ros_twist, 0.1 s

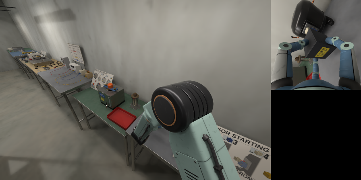R 518 -12 141, 69 -63 -35, -26 23 -94, 56, tips 0 -30 145, 34 19 146, -34 19 146. Base. Camera 61 201 699, 83 -8 -55, -10 -99 0

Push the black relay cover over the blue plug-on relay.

twist: {linear: {x: 0.077, y: -0.073, z: -0.001}, angular: {x: 0.00, y: 0.00, z: 0.00}}
gripper: {position: 0.041}
thumb: {thumb_x: 0.000, thumb_y: 0.000, thumb_z: 0.000}
index: {index_x: 0.000, index_y: 0.000, index_z: 0.000}
middle: {middle_x: 0.000, middle_y: 0.000, middle_z: 0.000}
cmd_vel: {linear: {x: 0.000, y: 0.000}, angular: {z: 0.00}}
